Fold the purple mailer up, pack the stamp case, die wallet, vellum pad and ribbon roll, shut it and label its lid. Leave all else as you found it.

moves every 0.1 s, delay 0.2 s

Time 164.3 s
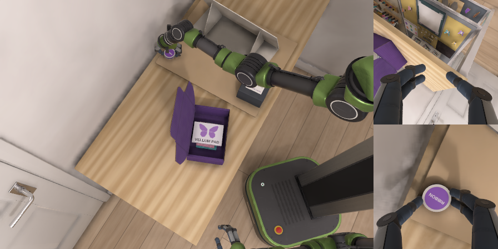C570 R483828460501599515600499500050t500468645i512535647m488536646e567761397 L537822251457566562467552421040t500529646i512472646m488472646e648804240

Ri500482496
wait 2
R501491499
R501481499
R501472499
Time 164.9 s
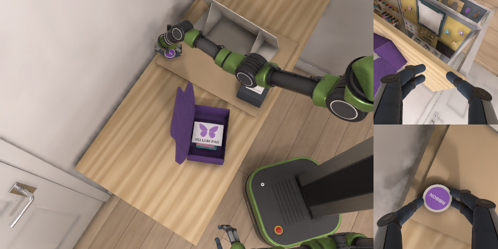C570 R483828460501599515600499500048t500469644i512535646m488535646e567761397 L537822251457566562467552421040t500529646i512472646m488472646e648804240

R502469498501500501500
R505471490501500503500
R509473480502500506500
R515473471503499508500
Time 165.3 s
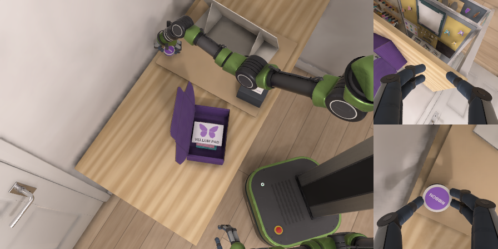C570 R483820459500599516600500500048t500469645i512535646m488534646e568763396 L537822251457566562467552421040t500529646i512472646m488472646e648804240

R522472465504499508500
R527471462504499508500
R531471461504500507500
R534472461503500507500
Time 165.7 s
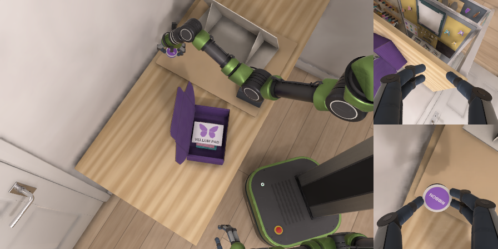C570 R487811450491598519600509501048t500469645i512535646m488534646e575776389 L537822251457566562467552421040t500529646i512472646m488472646e648804240

R535473461503500506500
R536474461502499506500
R537474462502499506500
R538475463502500505500
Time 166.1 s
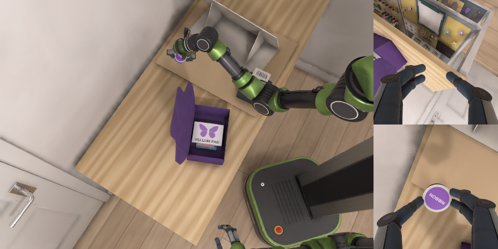C570 R498801437483596524598517502048t500469645i512535646m488534646e586788379 L537822251457566562467552421040t500529646i512472646m488472646e648804240

R539475463502500505500
R539476463502500504500
R539478462501499504500
R536482460501498503500
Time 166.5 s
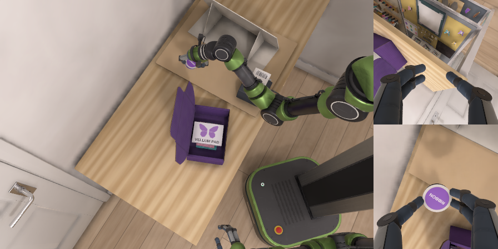C570 R511793425476594526597524503048t500469645i512535646m488534646e596795371 L537822251457566562467552421040t500529646i512472646m488472646e648804240

R533486456500496502500
R526495452499493500500
R519503449498490497500
R512512448497488495500
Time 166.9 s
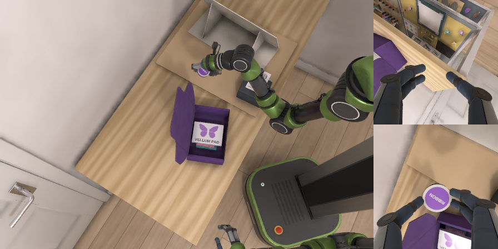C570 R523787411472592527596528506048t500469645i512535646m488534646e606800363 L537822251457566562467552421040t500529646i512472646m488472646e648804240

R506517448496486493500
R502521448496485491500
R500522449497485491500 L501499500
R499523448498484490500
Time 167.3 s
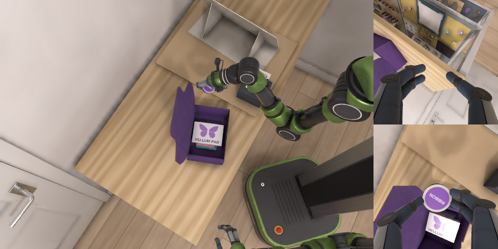C570 R527791393474594520596522519048t500469645i512535646m488534646e612802357 L537822251457566562467552421040t500529646i512472646m488472646e648804240

R498522448499483491500
R499521447499482490500
R499520447500482491500
R501518447501481491500
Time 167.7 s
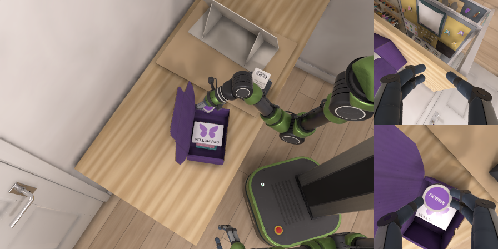C570 R526799375482597514592512537048t500469645i512535646m488534646e614803353 L537822251457566562467552421040t500529646i512472646m488472646e648804240

R502516450502482491500
R502511465501487494500
R501505481500493497500
hold
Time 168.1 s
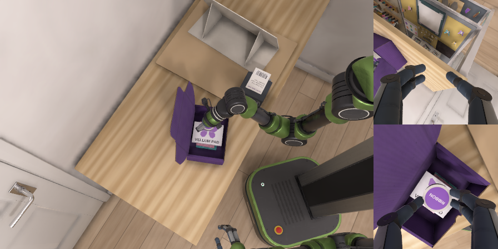C570 R526806358490599513583501556048t500469645i512535646m488534646e615803350 L537822251457566562467552421040t500529646i512472646m488472646e648804240

hold
hold
hold
hold
hold
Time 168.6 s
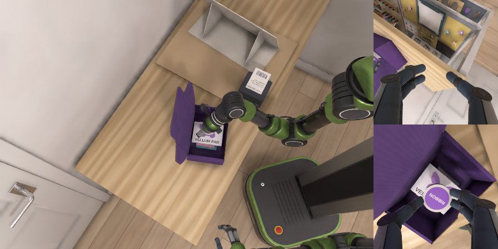C570 R526807355491599512581500559048t500469645i512535646m488534646e614803349 L537822251457566562467552421040t500529646i512472646m488472646e648804240

R501500501
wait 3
R501512500
R502524501500499500500
R502529501
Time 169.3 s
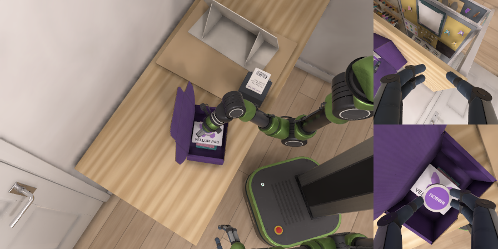C570 R526807355491599512581500559048t500469645i512535646m488534646e614803349 L537822251457566562467552421040t500529646i512472646m488472646e648804240

R502526501
R501521500
R501517500
R501511500
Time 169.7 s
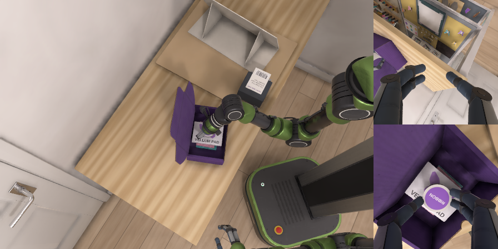C570 R527815355491599512580500559048t500469645i512535646m488534646e619804349 L537822251457566562467552421040t500529646i512472646m488472646e648804240

hold
hold
hold
Rt500507499i500491499m500496500
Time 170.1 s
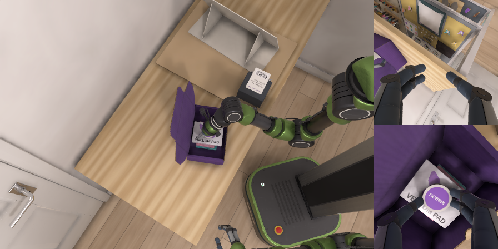C570 R527819355491599512580500559048t500469645i512534646m488534646e622804348 L537822251457566562467552421040t500529646i512472646m488472646e648804240

Rt500501500i500500501m500500501
Rt500499500i500502500m500502500
Rt500498500i500503500m500503500
Rt500497500i500503500m500504500
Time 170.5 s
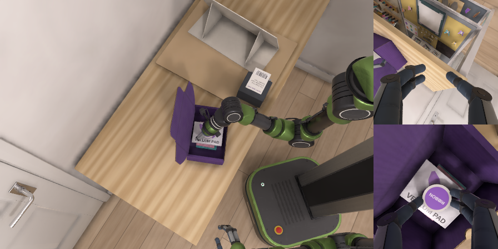C570 R527819355491599512580500559050t500468645i512536647m488534646e622804348 L537822251457566562467552421040t500529646i512472646m488472646e648804240

Rt500491500i500507500m500509501
Rt500491500i500504500m500511501
Rm500512501
Rm500511501
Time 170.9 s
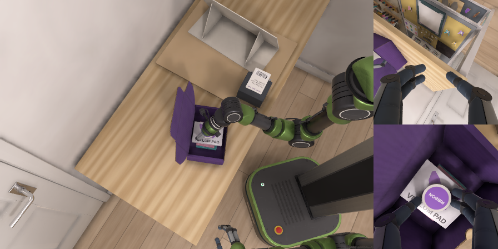C570 R526819355491599512580500559060t500461645i512541647m488536645e622804348 L537822251457566562467552421040t500529646i512472646m488472646e648804240

Rm500510501
Rm500509501
hold
hold
hold
